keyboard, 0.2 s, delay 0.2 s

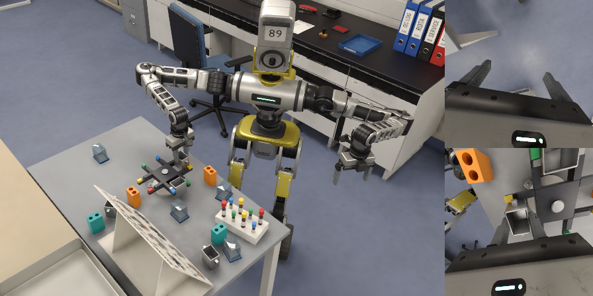R -151 1085 1239, 0 100 1, -73 0 -69, 39. L 493 1028 1058, 0 100 0, 98 0 20, 110. Base. Camera 1202, 1 64 77, 100 -2 0

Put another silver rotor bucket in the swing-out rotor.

R> f12 x6
